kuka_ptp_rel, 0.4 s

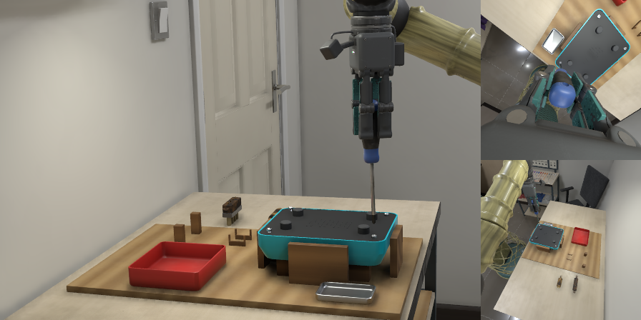R joints 114 20 100 112 -62 -97 -103, 508 113 1129, 0 1 -100, 32 -95 -1, 31. Torso joints 529. Base. Camera 395 1362 1339, 25 -95 -20, -97 -25 -4

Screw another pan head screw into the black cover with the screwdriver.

PTP_REL {A1 -3.95, A2 -0.76, A3 4.25, A4 0.05, A5 -2.06, A6 -3.60, A7 -27.82}
GRIP(0.0)
SET_torso({t1 0.9})
